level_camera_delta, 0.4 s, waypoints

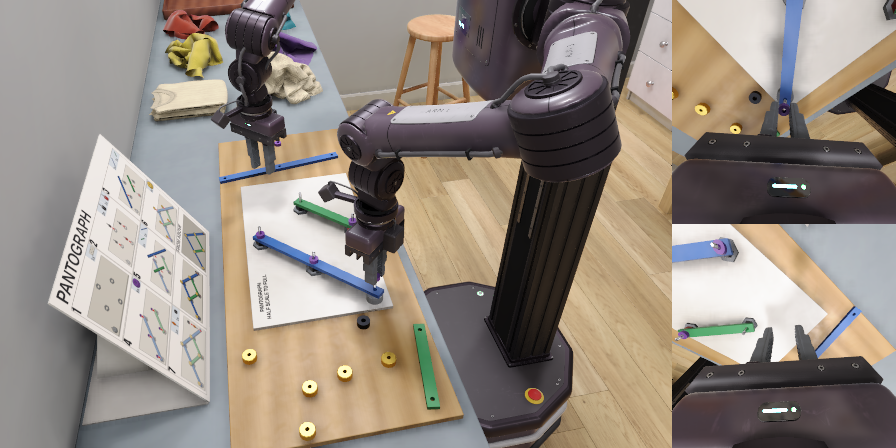R -176 641 988, 0 100 0, -81 0 58, 31. L 45 676 690, 0 100 0, 57 0 82, 15. Base. Camera 1541, -2 63 77, 100 3 0

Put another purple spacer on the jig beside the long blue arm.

R502500603501496501500 L501508502500500500485 B499500500
